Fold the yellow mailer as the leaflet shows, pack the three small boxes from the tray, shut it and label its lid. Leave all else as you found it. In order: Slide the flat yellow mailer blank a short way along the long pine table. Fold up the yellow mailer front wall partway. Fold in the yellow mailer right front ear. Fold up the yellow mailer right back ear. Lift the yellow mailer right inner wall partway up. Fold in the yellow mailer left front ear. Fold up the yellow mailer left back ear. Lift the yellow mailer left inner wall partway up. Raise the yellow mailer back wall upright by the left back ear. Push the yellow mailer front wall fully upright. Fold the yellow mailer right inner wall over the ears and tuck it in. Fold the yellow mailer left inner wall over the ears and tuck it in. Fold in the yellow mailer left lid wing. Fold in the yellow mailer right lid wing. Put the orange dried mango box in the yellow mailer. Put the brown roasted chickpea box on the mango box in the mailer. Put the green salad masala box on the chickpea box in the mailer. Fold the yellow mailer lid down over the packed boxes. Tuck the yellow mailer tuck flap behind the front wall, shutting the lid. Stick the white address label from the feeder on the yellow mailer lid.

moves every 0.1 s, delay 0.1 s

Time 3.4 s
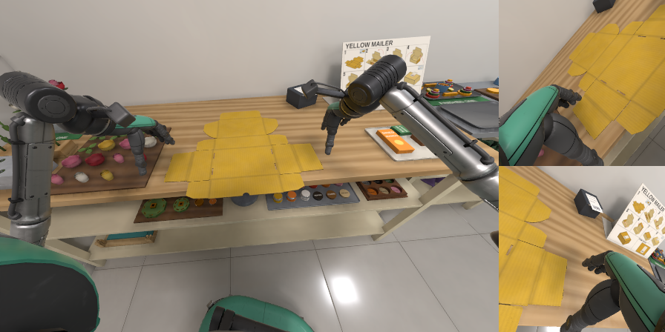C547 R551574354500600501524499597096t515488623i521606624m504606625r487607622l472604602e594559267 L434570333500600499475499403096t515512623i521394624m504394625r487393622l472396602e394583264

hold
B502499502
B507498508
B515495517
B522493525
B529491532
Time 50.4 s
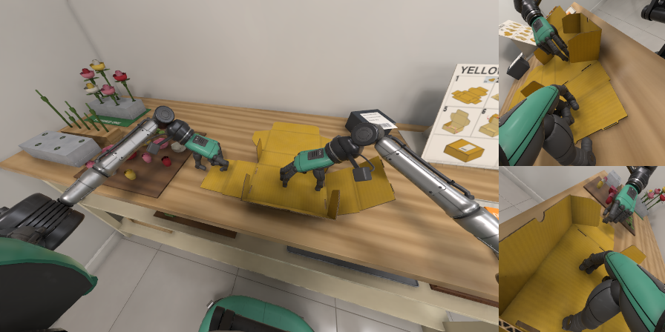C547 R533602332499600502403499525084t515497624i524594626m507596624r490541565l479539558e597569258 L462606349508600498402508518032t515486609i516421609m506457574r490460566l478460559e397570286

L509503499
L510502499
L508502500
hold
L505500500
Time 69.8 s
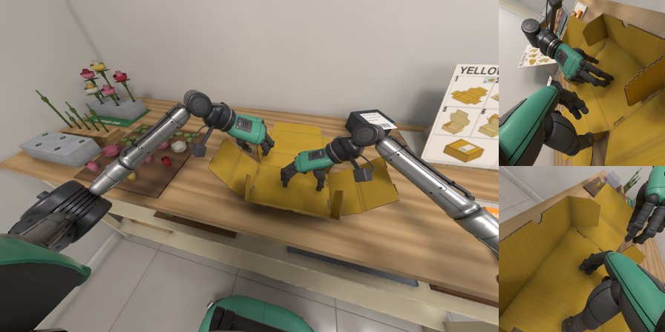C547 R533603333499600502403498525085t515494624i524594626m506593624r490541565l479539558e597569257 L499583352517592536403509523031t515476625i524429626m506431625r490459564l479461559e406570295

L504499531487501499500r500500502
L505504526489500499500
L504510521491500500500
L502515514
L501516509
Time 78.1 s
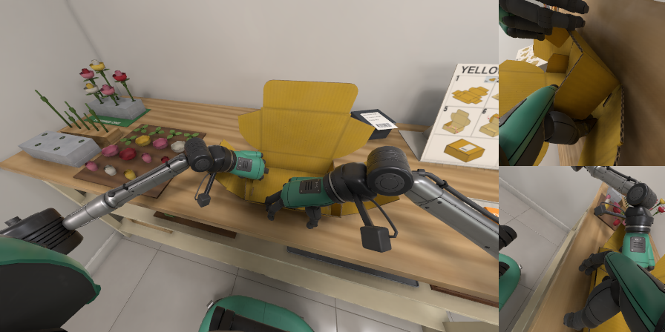C547 R518593301497600501405496532072t515504625i524590625m507591625r490541566l478539559e605569245 L497601342514579559402500522000t515459625i528448626m505447624r489457556l478458551e396574281

R503499521t500511500i500488500m499488500 L499509502
R503499522t500510500i500489500m499489500 L500509502503500500500i497519491m500511495
R503499521t500508500i500495500m499495500 L499509501509500499500
R502500514t500502500i500497500m500495500 L499509500513500498500
R502497506t500503500 L499510499513500498500m498512494
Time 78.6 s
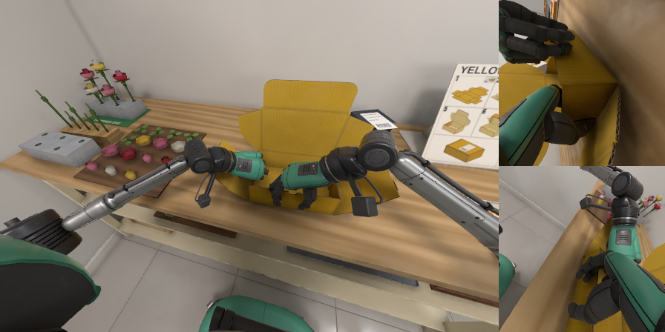C547 R519592311496600501405496532040t515518625i524573626m507574625r490541566l478539559e602569250 L497601342515576563402500522000t514458624i524447626m507446625r489457556l478458551e395574280

R505479498501499504500t500505499i500496499m499497499 L499509498508500498500
R513461492502497507500t501514497i499492498m498494498r500500497l501500497e515486490 L499509499503500500500t504469485i495516493m498512493
R529459489502495507500t500501500i500501500m499501500r500500501l501500500
R542469490501494505500t500496501i500503501
R550477498501495504500r500500502l500500502 L498509500
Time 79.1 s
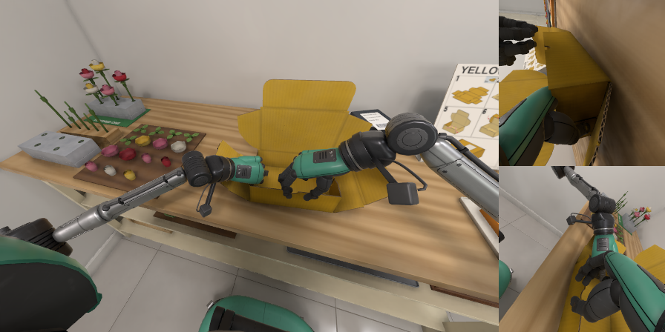C547 R525580309490599503405489528025t516528623i523568624m506568624r490541564l479539558e607565247 L497601342516568571402501521000t515459624i525447626m507447625r489457556l478458551e393575276

R553481506500496503500
R553483513500498502500t500499500
R552484518500499502500
R552485520500500502500
R552488518500500502500
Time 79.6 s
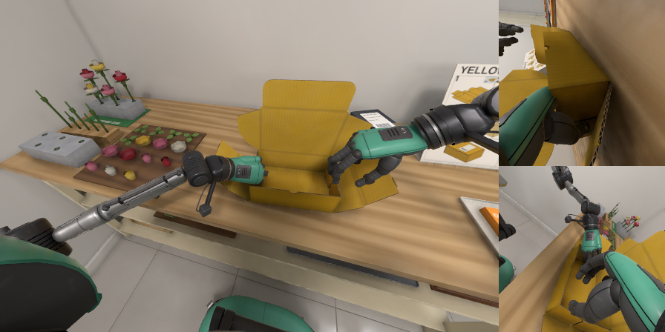C547 R551570312484599504404483522036t515521625i524572626m506573625r490541566l479539560e613559239 L497601342516568571402501522000t515459624i525447626m507447625r489457556l478458551e393575276

R554496508500500503500
R555505497501500504500
R555510490501500505500e510493475
R551511489501500505500
R533507494
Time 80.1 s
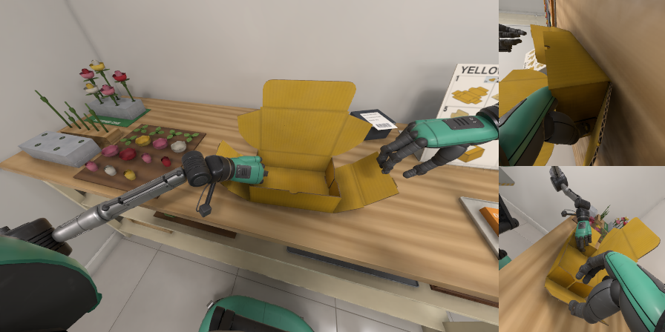C547 R578569314477597505405476522036t515521624i524572626m506573625r490541566l479539560e617555232 L497601342516568571402501522000t515459624i525447626m507447625r489457556l478458551e393575276

R512503498
hold
R499500501
R500504503500500501500
R502522509501500507500 L499509501504501500500
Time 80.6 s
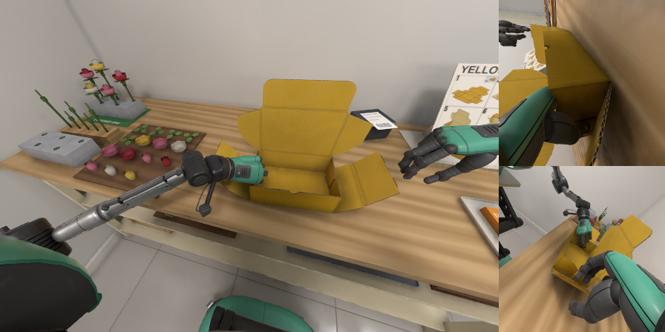C547 R587570312474597506406474522036t515521624i524572626m506573625r490541566l479539560e618554229 L497601342516568571402501522000t515459624i525447626m507447625r489457556l478458551e393575276

R501540515503499513500 L499509502507501499500
R488541516503499515500
R474529513503500514500
R465518510503500514500m500502501
R465511508503500516500
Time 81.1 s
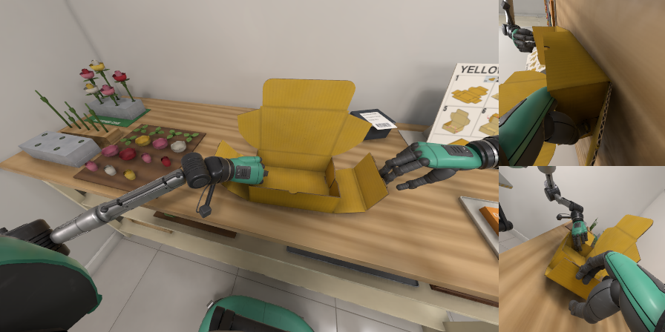C547 R582584318456589509413455519036t515521624i524572626m507571624r490541566l479539560e613564232 L497600342517566573403501522000t515459624i526447626m507447625r489457556l478458551e392575276

R466506507504500517500e489519499
R466503507504501518500e488518499
R465498507503501514500
R464495508502500509500
R465493508
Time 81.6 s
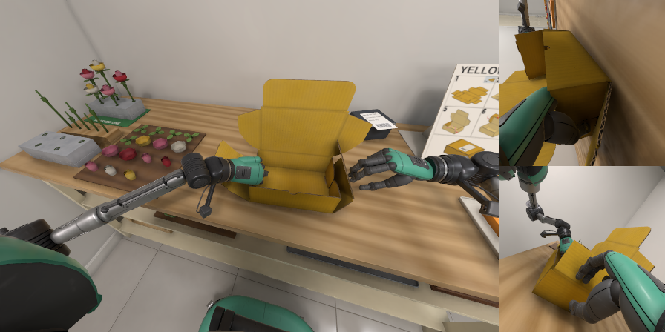C547 R564586322433572515430431516036t515521624i524572625m507573625r490541566l479539560e607574232 L497601342517566573402501522000t515459624i526447626m507447625r489457556l478458551e392575276

R470495507499499499500i500501500
R478499505498499491500i500502500
R485504503497499484500
R491507503496499481500
R492510502496498480500
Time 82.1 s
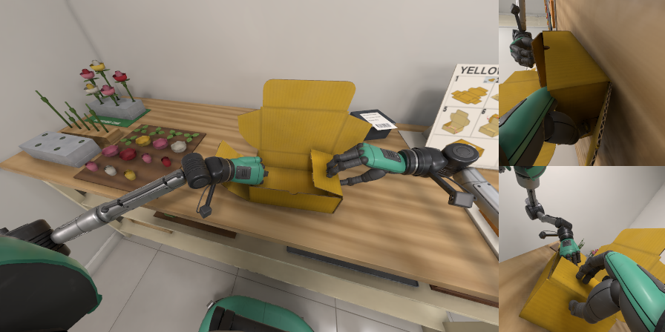C547 R551585324438578513424437516037t515521624i524573625m506572625r490541566l479539560e605574236 L497601342517566573402501522000t515459624i526447626m507447625r489457556l478458551e393575276

R493514502496498481500
R495517502496499482500i500499500
R497513502498499489500
Rt500502500
hold
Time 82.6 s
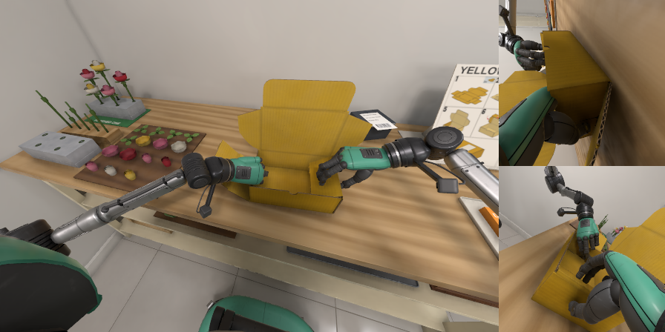C547 R549591325464593506408463517038t515520625i524573625m507573625r490541566l479539560e607570241 L498601342517566573402501522000t515459624i526447626m507447625r489457556l478458551e393575276

Rm499499500
Rt500505499i500498500m500498500 L498510502505500500500t503470485
R500502500500501501500t501509498i500496499m500496499r500500498l500500498 L498510503507500500500t503472487i495515494m498511494
R500503500500501502500r500500497e503499496 L498509504508500500500t503474488i495514494m498510494
R500503500l500500497 Lt502475488i495513494
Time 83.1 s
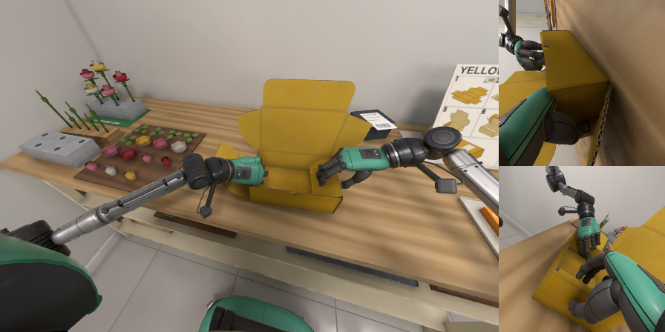C547 R549592325464593507408464517036t515521624i524572625m506572625r490541566l479539559e607570241 L498600342517565574402501522000t515459624i526447626m507447625r489457556l478458551e393575276

R500503500r500500498 Lt502475489m499509495
Rr500500498 Lt502476490i495512495
R500503500500500501500t501505500
hold
R501503501 Lt502477490m500508495
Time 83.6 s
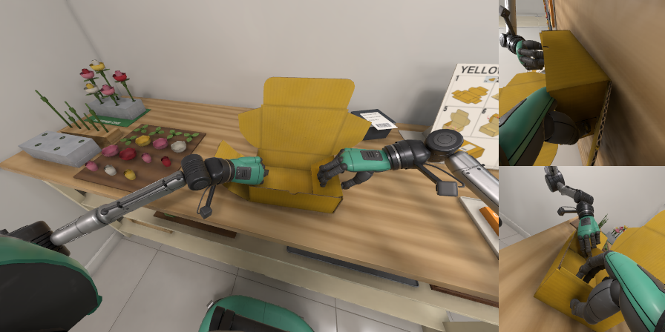C547 R550592324463593507409463517032t514524623i524571625m506571625r490541562l478539557e608569240 L498600342517564575402500522000t515459625i525447626m506447625r489457556l478458551e392575275

R501503501
R501503501500500502500
R501503500 L498511503
R501503501
R501504501i499496500m500496499
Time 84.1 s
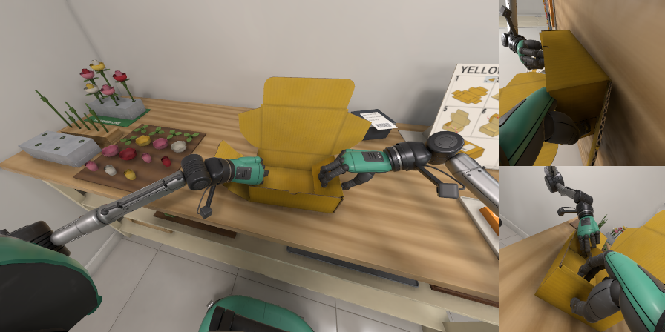C547 R551593324462592508409461517031t515525624i524571625m506571625r490541562l478539556e608569239 L498600342517564575402500522000t515459625i525447626m507446625r489457556l478458551e393575275

hold
hold
Rt501504500i500497500
hold
hold
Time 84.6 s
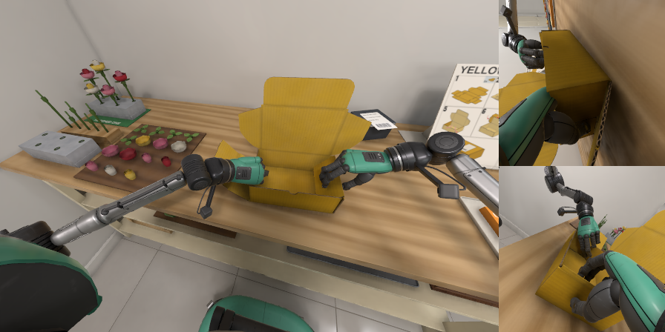C547 R551593324462592508409461517028t515526624i523569625m506569624r490541561l478539556e608569239 L498600342517564575402500522000t515459625i525447626m507446625r489457556l478458551e393576275

R500504501
R499505501
R499506501
hold
R499506501t501504499i500497499m500498500
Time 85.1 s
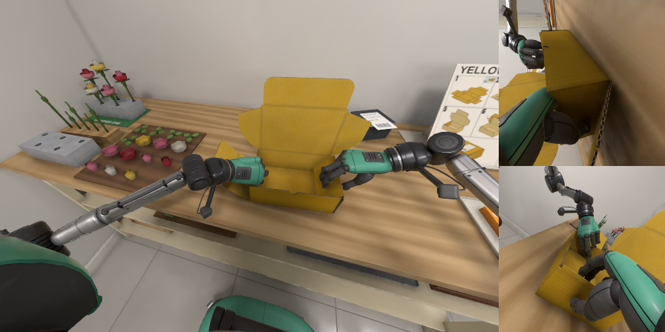C547 R551593324462592508409461517027t515526624i523568625m506569624r490541561l478539556e608569239 L498600342517564575402500522000t515459625i525447626m507446625r489457556l478458551e393576276

hold
hold
R499507501
Ri500498500
R499508501
R498509501
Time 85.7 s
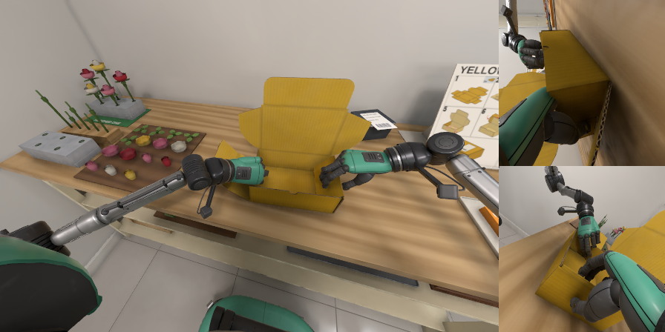C547 R551593324462592508409461517027t515526624i524568625m506568625r490541561l478539556e608570239 L498600342517564575402500522000t515459625i525447626m507446625r489457556l478458551e393576276

hold
Rt501505499
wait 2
R500508501
hold
Rr500499502
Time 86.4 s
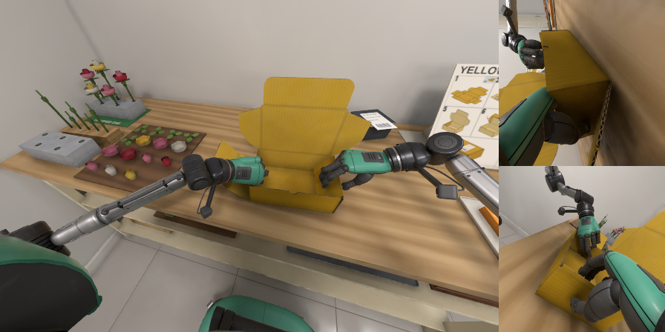C547 R551593324462592509409461517027t515526624i524567625m506568625r490541561l478539556e608570240 L498600342517564575402500522000t515459625i525447626m507446625r489457556l478458551e393576276

R500507501
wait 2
Ri497493500m498492501
Ri498492500m497490499
hold
Ri500497500m499495498
Rm500498499
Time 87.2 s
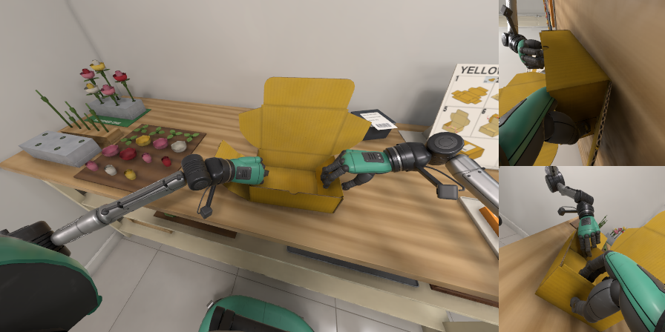C547 R551593324462592509409461516021t515526624i522563626m504562625r490541561l478539556e608570239 L498600342517564575402500522000t515459625i525447626m507446625r489457556l478458551e393576276

Rt500505500
hold
hold
R501508501
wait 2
R501510501498500500500
R502512501498500499500
